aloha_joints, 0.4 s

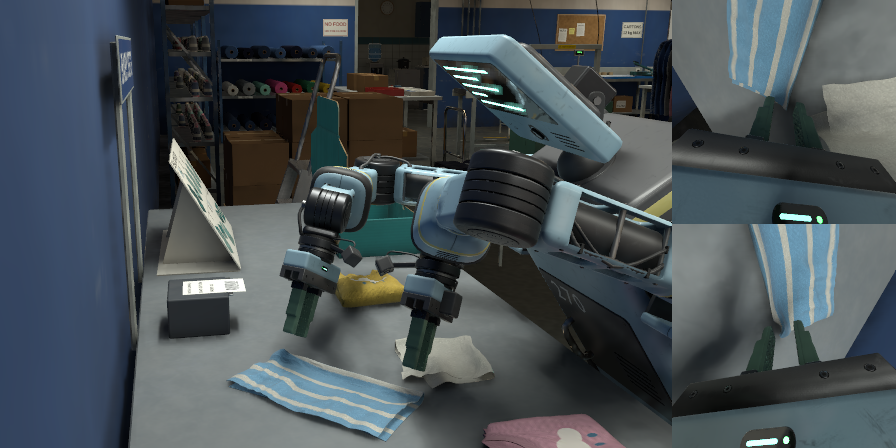R joints 127 44 -92 108 83 -63 -68, 569 -127 57, 33 34 -88, 63 61 48, 26. L joints 147 4 -107 116 -88 93 64, 414 32 54, 34 34 -88, -61 -63 -48, 26. Torso joints 309. Base. Camera 750 980 515, -21 -95 -24, -98 22 0
[2.560, 0.067, -1.861, 2.017, -1.535, 1.621, 1.111, 0.24, 2.220, 0.771, -1.602, 1.894, 1.451, -1.098, -1.184, 0.24, 0.309, 0.000, 0.000, 0.000]

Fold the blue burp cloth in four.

[2.558, 0.254, -1.741, 1.993, -1.399, 1.581, 1.051, 0.24, 2.332, 0.657, -1.586, 1.764, 1.643, -1.383, -1.113, 0.24, 0.309, 0.000, 0.000, 0.000]
